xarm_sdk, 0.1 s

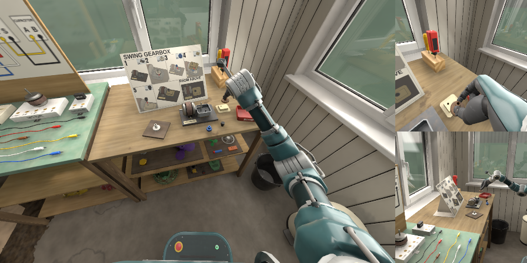R 685 -135 884, 40 33 -85, 67 -74 3, 1, tips 15 35 124, 16 57 125, 6 45 63, -10 43 56, -22 42 50. Base. Camera 131 -2 1272, 65 1 -76, 1 -100 0
arm.set_servo_cartesian([685.0, -135.2, 884.2, 178.1, -31.2, 43.0])
arm.set_gripper_position(10)
arm.move_thumb(15.4, 35.1, 124.2)
arm.move_index(15.9, 57.4, 125.3)
arm.move_middle(6.4, 45.3, 63.2)
arm.move_ring(-10.1, 43.0, 56.0)
arm.move_little(-21.9, 42.1, 50.5)
base.move(0.0, 0.0, 0.0)

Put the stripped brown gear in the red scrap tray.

arm.set_servo_cartesian([687.5, -186.2, 881.5, 178.3, -31.2, 36.4])
arm.set_gripper_position(0)
arm.move_thumb(17.5, 46.1, 121.1)
arm.move_index(18.0, 47.2, 121.9)
arm.move_middle(6.3, 44.7, 63.3)
arm.move_ring(-10.3, 43.2, 55.9)
arm.move_little(-21.5, 42.1, 50.4)
